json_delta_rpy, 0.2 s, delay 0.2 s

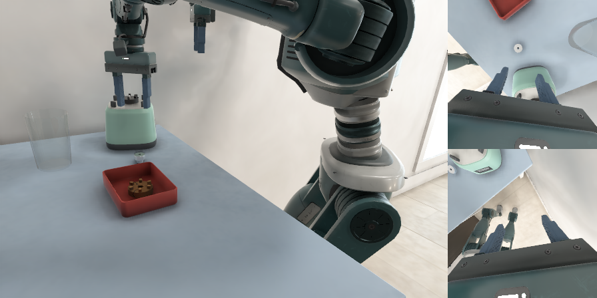R 416 -195 266, 0 0 -100, 40 -92 0, 77. L 505 80 147, -1 1 -100, 100 1 -1, 58. Base. Camera 142 780 330, 17 -91 -37, -98 -20 4

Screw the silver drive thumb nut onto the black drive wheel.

{"left": {"position": {"x": -7.1, "y": 9.8, "z": -22.5}, "rotation": {"roll": 0.0, "pitch": -0.2, "yaw": 6.2}}}
